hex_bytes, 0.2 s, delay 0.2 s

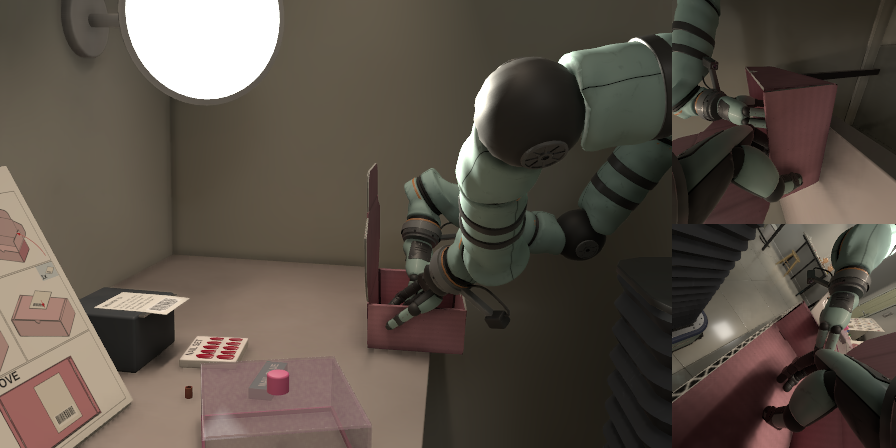R 129 322 1022, -17 98 7, -15 5 -99, 31, tips 12 18 104, 18 63 106, 4 61 105. L 87 297 909, -73 68 8, -11 0 -99, 12, tips 15 -27 104, 16 -52 104, 4 -51 104. Base. Camera 1120, 0 17 98, 100 -3 0

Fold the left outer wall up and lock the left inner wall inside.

8008008008008008009CA8008008008007EC802800800800800800800800800800FFA8027E17E78038127F0800800800800800800
